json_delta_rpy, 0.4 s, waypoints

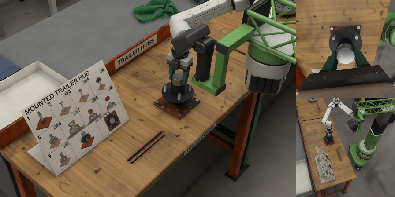R 706 -18 144, 0 0 -100, -98 -19 0, 51. Base. Camera -147 1054 1280, 51 -53 -68, -72 -69 0

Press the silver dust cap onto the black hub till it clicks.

{"arm": {"position": {"x": 0.0, "y": 0.0, "z": -18.0}, "rotation": {"roll": 0.0, "pitch": -0.2, "yaw": -0.5}, "grip": 0.44}, "base": {"forward": 0.3, "left": 0.2, "turn_left": 0.0}}
